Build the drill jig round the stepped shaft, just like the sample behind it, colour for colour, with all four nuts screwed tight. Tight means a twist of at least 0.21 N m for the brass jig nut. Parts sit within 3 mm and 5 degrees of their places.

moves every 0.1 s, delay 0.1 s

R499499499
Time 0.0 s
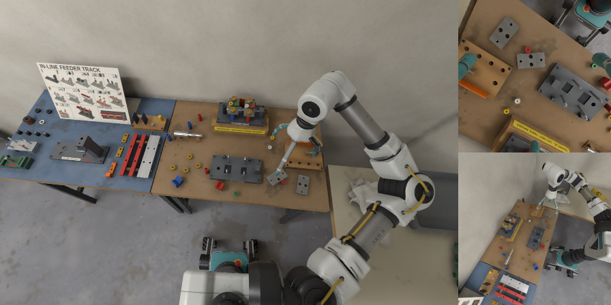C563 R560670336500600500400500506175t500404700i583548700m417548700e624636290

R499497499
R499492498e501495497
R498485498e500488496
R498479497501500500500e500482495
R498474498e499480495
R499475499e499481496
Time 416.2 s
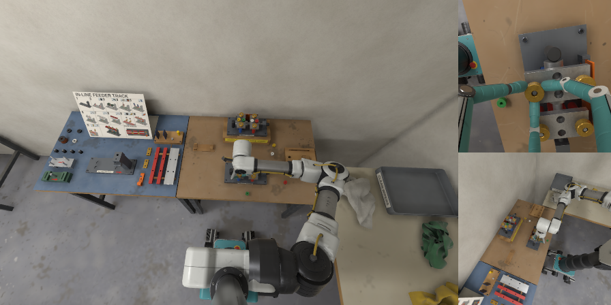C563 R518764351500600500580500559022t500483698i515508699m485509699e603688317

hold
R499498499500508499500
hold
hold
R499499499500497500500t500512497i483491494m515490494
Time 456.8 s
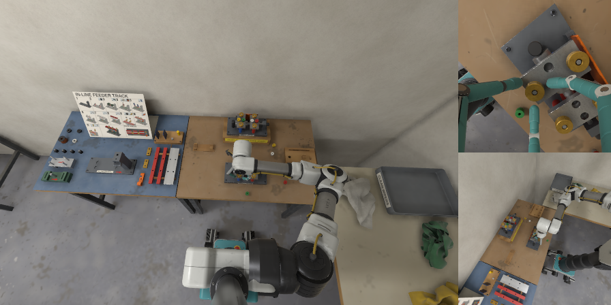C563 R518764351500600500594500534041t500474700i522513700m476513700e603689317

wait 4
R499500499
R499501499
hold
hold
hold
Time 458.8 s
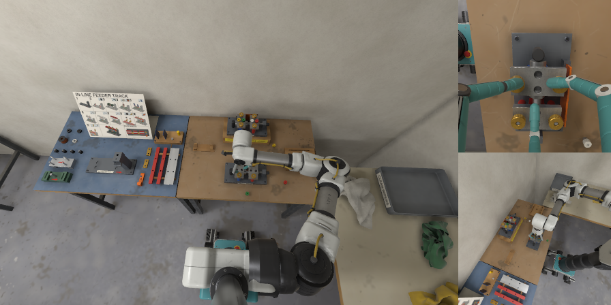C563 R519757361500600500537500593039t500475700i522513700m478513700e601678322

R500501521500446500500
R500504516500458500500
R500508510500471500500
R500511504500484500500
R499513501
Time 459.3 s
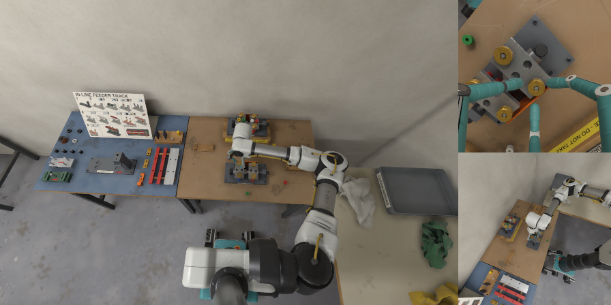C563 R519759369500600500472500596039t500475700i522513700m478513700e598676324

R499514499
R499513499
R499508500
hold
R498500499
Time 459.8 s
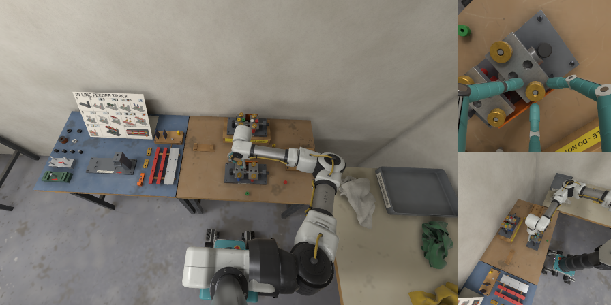C563 R519765369500600500468500595039t500475700i522513700m478513700e597679324

hold
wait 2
Rt500503500i498498500m503498500
Rt500509500i493495500m508495500
Rt500512500i490494500m511494500
Rt500504499i495497499m505497499
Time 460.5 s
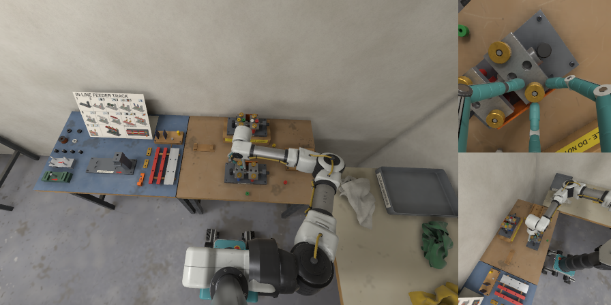C563 R519765369500600500468500595027t500481700i518510700m483510700e597679324

Rt500512495i485492494m516491493
Rt500521491i474485488m528484487
R499499499t500527489i467481484m534480483
Rt500527489i468480483m534480482
Rm535480482
R499498499501503500500e502497500
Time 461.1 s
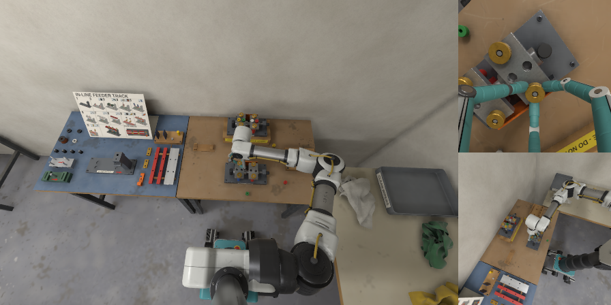C563 R519765369500600500469500595021t500484698i514509699m485508699e598679324

R499498499500506500500
R499498499500508500500
R499498500500509500500t500523491i472481486m531483485
R499498499500509500500t500517494i478486490m524486489
R499498499500508500500
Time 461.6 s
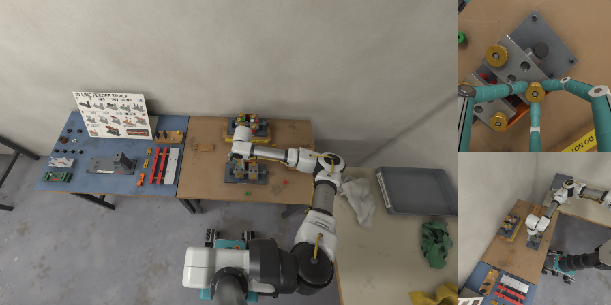C563 R519765369500600500479500598021t500484698i516508699m486510699e598679324

Ri476487490m523485490
Ri475488490m522484490
hold
Rt500519494i473488489m523482489
Rt500522492i470486487m527480487
Rt500525490i466484484m530478484
Rt500526490i465483483m531477483
hold
R498497499m531476483
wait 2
R498497499500504500500i464484483
R498498499500506500500
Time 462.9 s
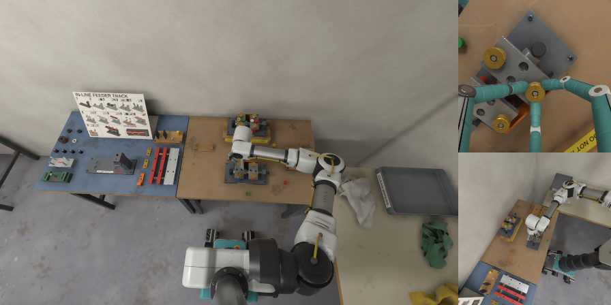C563 R519765369500600500483500599021t500484698i516508699m486509699e597679323

hold
R498498499501503500500
Ri464485483m530475483
hold
hold
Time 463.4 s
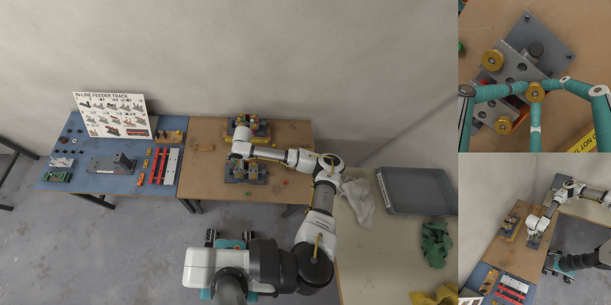C563 R519765369500600500488500599021t500484698i516507699m486510699e597680323

R499497499500504500500i464486483m530474482
R499497499500506500500
R499498499500506500500
hold
Ri463487483m529472482
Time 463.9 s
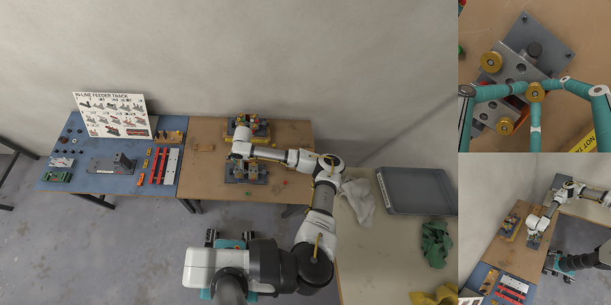C563 R519765369500600500493500600021t500484698i516507699m486510699e597680323

hold
hold
R498497499500503500500
R498498499500506500500i462488483
hold
Ri462489483m529471482
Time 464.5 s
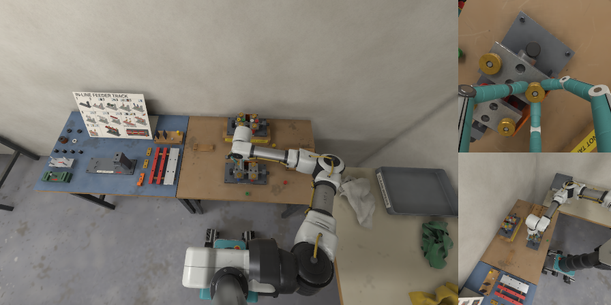C563 R519765369500600500498500600021t500484698i516507699m486510699e597680323

hold
hold
R499498499500504500500
R499498499500507500500i462490483m528470482
hold
hold
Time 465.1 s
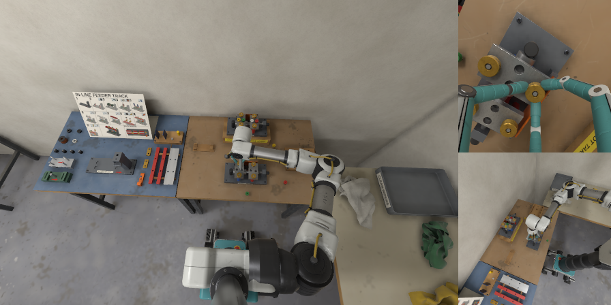C563 R519765369500600500503500600021t500484698i516507699m486510699e597681323

hold
Ri461491483m527469482
hold
Rt500519493i470493488m524481488
Rt500507498i490497497m508493497
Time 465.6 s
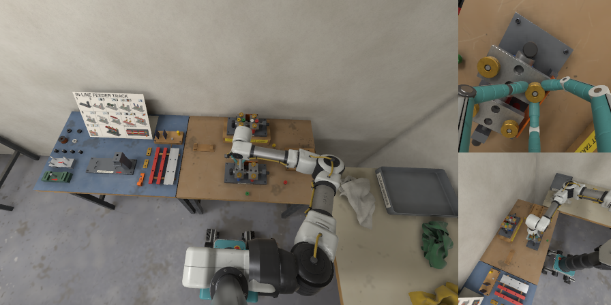C563 R519765369500600500503500600021t500484698i515508699m485509699e598681323

Rt500499500i501499500m501501500
Rt500499500i501500500m499501500
Rt500498500i501501500m499501500
Rt500498500i501501500m499501500
Rt500494500i504503500m495503500
Rt500494500i504504500m494502500
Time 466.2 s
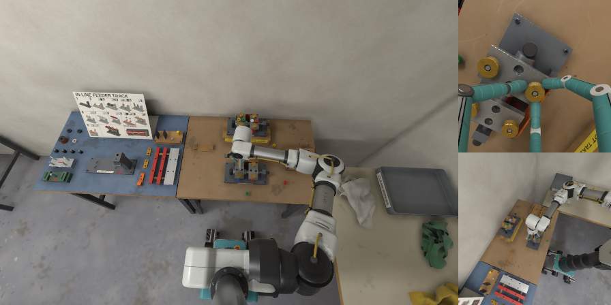C563 R519765369500600500504500600028t500480698i519508699m483512699e598681323

Rt500496501
Rt500498501i501502500
hold
hold
Ri501501500
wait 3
R499492499
R500484500
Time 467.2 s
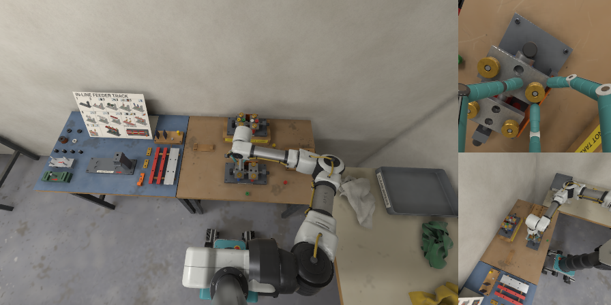C563 R519765369500600500504500600040t500474699i523513699m478513699e598681323

R504478502500501500500
R511478505500503499500
R528484512500507499500e517487494
R545491520500511500500e524489489
R561498528500515500500e529492484
